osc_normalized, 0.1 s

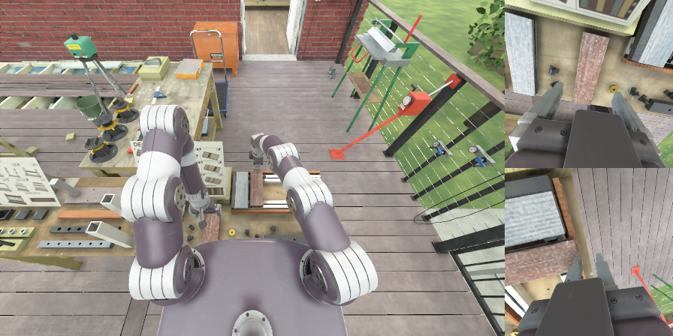R 623 -30 99, 17 0 -99, 99 0 17, 28. L 310 196 142, 0 0 -100, 2 -100 0, 94. Base. Head 0 55. Camera 17 1 923, 57 0 -82, 0 -100 0

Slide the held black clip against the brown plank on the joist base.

[0.026, 0.017, -0.044, -0.003, -0.020, -0.002, 0.40, 0.000, 0.000, 0.000, 0.000, 0.000, 0.000, -1.00, 0.000, 0.000, 0.000, 0.000, 0.000]
